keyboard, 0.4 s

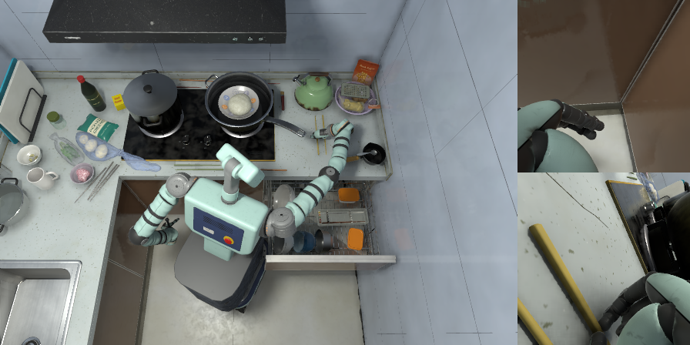R 313 1591 948, -5 95 31, -100 -5 0, 0, tips 15 30 90, 16 46 91, 6 37 57. L -500 1955 596, 27 61 74, 84 -53 14, 81, tips 13 10 103, 18 -89 104, 3 -89 105. Base. Camera 2390, 0 91 42, 100 0 0

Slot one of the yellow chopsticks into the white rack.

R> d1 r5
